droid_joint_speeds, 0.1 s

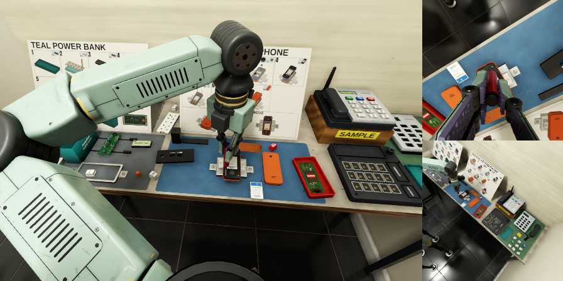R joints -64 105 67 125 65 100 -34, 580 -12 943, 1 0 -100, 53 85 0, 13. Torso joints 588. Base. Head 4 45. Camera 236 5 1320, 70 5 -71, 6 -100 0

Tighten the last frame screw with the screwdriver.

[0.02, 0.02, 0.07, -0.09, -0.03, 0.00, 2.23, 1.00, 0.004, 0.000, 0.000, 0.00, 0.00, 0.00]
